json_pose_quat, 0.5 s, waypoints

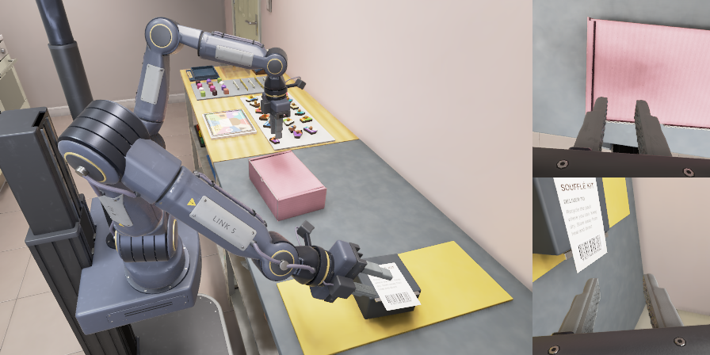R 469 -464 166, 88 -16 -45, 45 -9 89, 42. L 475 134 191, 3 0 -100, 8 -100 0, 26. Base. Camera 135 -818 708, 25 79 -56, 95 -31 0
{"right": {"position": [0.469, -0.464, 0.166], "rotation": [0.402, 0.656, 0.544, 0.335], "gripper": 0.042}, "left": {"position": [0.475, 0.134, 0.191], "rotation": [0.002, -0.999, -0.042, -0.015], "gripper": 0.026}, "base": [0.000, 0.000, 0.000]}

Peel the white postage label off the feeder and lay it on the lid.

{"right": {"position": [0.470, -0.466, 0.115], "rotation": [0.506, 0.580, 0.480, 0.421], "gripper": 0.028}, "left": {"position": [0.475, 0.133, 0.191]}}
